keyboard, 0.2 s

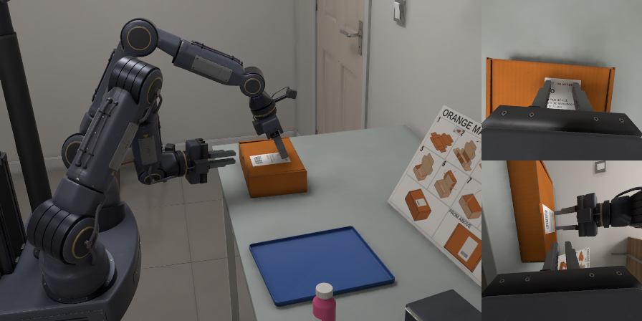R -64 623 1387, 92 10 39, 10 -99 2, 12. L 81 648 1468, 34 94 4, 11 0 -99, 39. Base. Camera 733, -2 42 91, 100 6 0

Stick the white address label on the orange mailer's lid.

R> a10 r8 s30 L> a21 r2 s2
